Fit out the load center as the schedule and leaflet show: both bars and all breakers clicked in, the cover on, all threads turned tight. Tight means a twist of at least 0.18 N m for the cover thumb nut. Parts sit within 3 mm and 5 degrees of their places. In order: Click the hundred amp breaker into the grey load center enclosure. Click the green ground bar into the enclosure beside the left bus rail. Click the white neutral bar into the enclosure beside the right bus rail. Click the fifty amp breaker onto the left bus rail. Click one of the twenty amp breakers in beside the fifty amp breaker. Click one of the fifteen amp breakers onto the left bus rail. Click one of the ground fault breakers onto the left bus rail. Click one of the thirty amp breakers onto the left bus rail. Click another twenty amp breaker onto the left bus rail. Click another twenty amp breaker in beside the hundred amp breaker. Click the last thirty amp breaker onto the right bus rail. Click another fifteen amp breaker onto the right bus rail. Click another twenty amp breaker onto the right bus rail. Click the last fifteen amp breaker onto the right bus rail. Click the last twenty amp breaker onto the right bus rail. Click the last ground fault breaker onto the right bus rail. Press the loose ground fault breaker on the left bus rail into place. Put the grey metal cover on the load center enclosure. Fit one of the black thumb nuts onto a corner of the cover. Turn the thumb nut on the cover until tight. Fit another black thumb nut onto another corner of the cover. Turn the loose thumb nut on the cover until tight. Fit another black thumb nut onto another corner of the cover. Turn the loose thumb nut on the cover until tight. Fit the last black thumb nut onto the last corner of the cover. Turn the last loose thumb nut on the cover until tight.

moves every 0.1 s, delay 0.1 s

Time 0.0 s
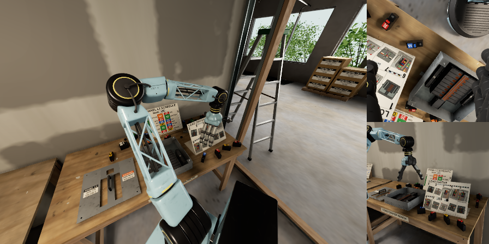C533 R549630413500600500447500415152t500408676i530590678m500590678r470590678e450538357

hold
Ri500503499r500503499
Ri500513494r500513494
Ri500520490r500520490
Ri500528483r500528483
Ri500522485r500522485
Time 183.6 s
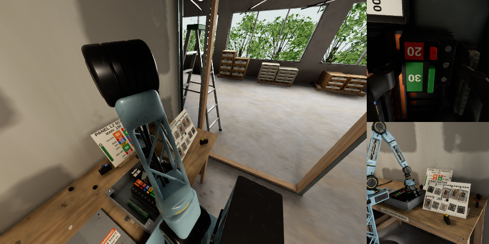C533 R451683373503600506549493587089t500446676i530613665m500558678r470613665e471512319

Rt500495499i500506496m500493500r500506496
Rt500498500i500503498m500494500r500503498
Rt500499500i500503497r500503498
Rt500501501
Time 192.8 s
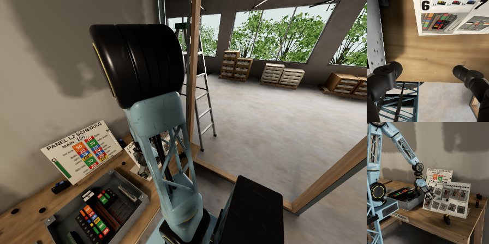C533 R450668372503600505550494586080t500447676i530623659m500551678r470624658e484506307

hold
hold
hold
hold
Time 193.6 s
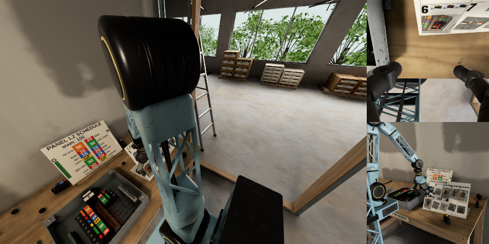C533 R449658372503600506553493584084t500446676i530622660m500553678r470623658e490505303

R477440511498515498500
R469444516498517498500
R459455523498519498500
R450467529498519498500
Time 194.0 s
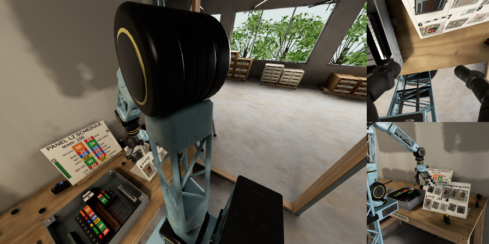C533 R439635376506600504570493571085t500445676i530622660m500553678r470623659e498504297

R446480534497520499500
R444490537498521499500
R445499539498521499500
R447504540498521499500
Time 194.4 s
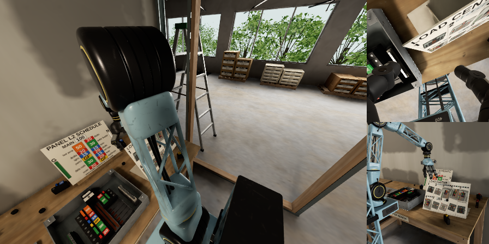C533 R418627390509600499587493548086t500445676i530622660m500553678r470623659e480507307

R452508542498521500500
R455511543498521500500
R458514544498521500500
R460517545499521500500
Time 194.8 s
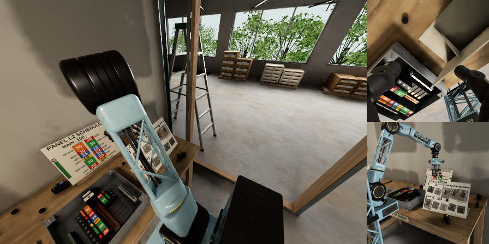C533 R399630406509599493598493520086t500445676i530622660m500553678r470623659e457517322

R464519547499521501500
R467521548499521501500
R469524549498520501500
R471527550498519502500
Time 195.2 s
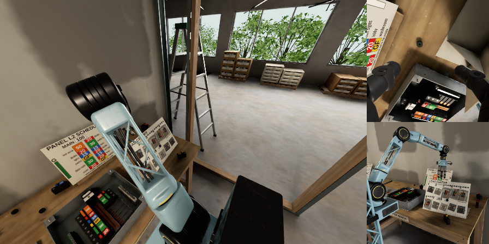C533 R384637425507599488599492491086t500445676i530622660m500553678r470623659e440532337

R474528550499519502500
R476529548499518502500e484549545
R476531546499518502500e489551545
R478534543499516502500e492553542
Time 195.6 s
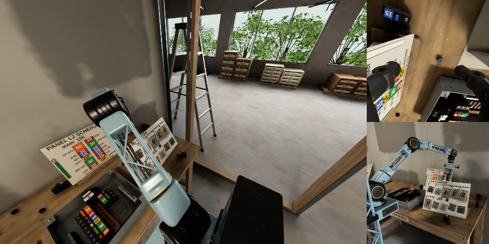C533 R373648444502599484594492466086t500445676i530622660m500553678r470623659e430553356

R480536539499515502500
R481540534500514502500
R482549530500514502500
R484552522500513502500
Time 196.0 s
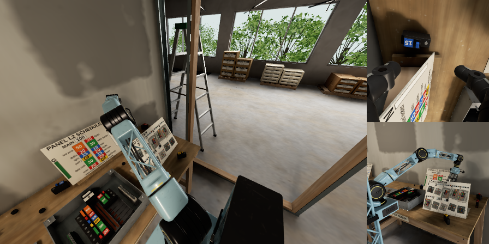C533 R365663459498598482584492447086t500444676i530622660m500553678r470623659e426576372

R490547511500509501500
R495532502500505501500
R499516498
hold
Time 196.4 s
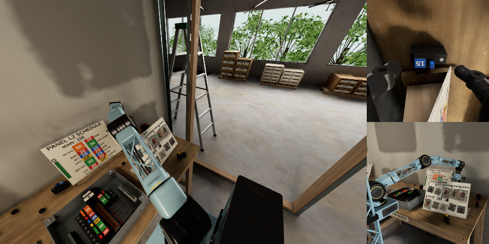C533 R361680463495598482578492438086t500444676i530622660m500553678r470623659e424592379

hold
R499510497
R499522494
R498528492
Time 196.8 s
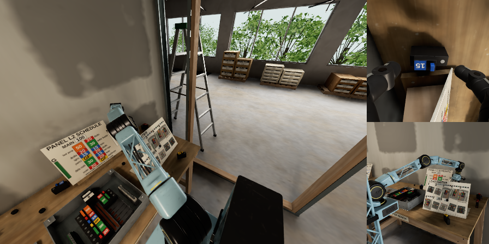C533 R361683462495598482578493438086t500444676i530622660m500553678r470623659e424591378

R499525493
R499519496
R499515497
hold
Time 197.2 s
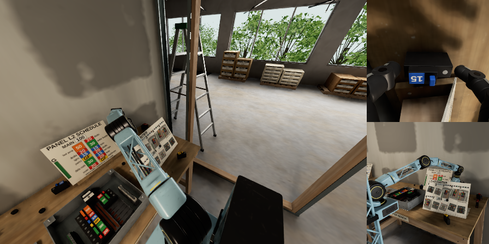C533 R360692460495598482578493438086t500444676i530622660m500553678r470623659e422593377

hold
R500500500
hold
hold
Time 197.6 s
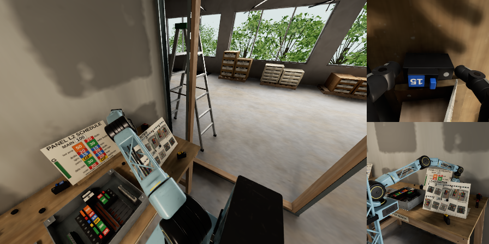C533 R360694460495598482578493438086t500444676i530622660m500553678r470623659e422594377

R500499500500500501500
Rt500504500m500496500r500502498
Rt500507500m500493500
Rt500510500m500490500
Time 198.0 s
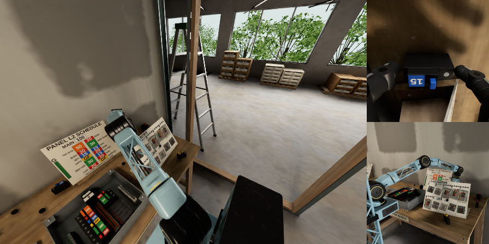C533 R360694460494598482578494438083t500446676i530622660m500552678r470623659e422593377

Rt500512500m500489500
Rt500507500m500501500
Rt500509499i500501499m500485498r500501499
Rt500518497i500498502m500468493r500497502
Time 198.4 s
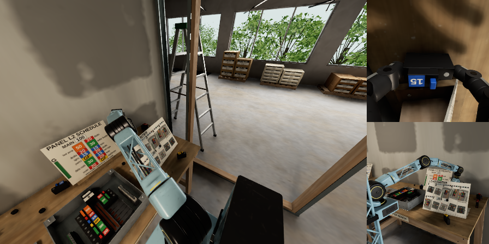C533 R360694460494598482578494438073t500453676i530622660m500549678r470622659e422593377

Rt500526494i500494505m500454487r500494505
Ri500492506m500457487r500492506
Rt500529493i500492506m500455486r500494504
Ri500493505r500496503
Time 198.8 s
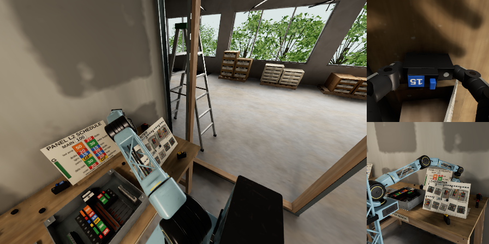C533 R360694460494598482578494438069t500453676i530614666m500546678r470612668e422593377

Ri500493505r500499501
hold
R500491499
R501474498500499500500i500499500
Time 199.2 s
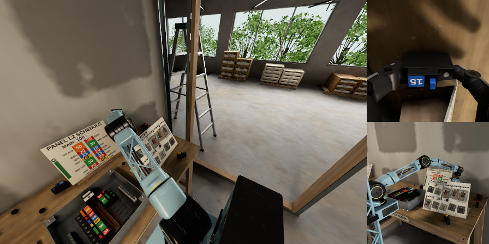C533 R360694460494598482578494438069t500453676i530607671m500546678r470608670e422593377

R505455495500495500500
R512442488500491500500
R518439481500488500500i500496502r500499500
R524440474500486499500i500494503e508443470
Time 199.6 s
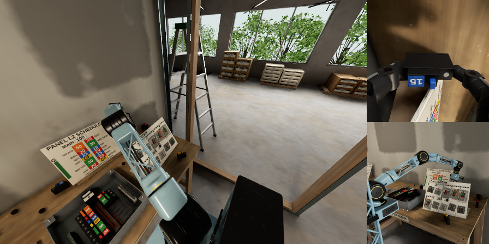C533 R363675457495598482583494445069t500453676i530606671m500546678r470608670e424582374

R528445469500485499500e510443467
R529451465500484499500i500495503r500495503
R530455460499483499500i500495502r500493504
R527458454499481499500
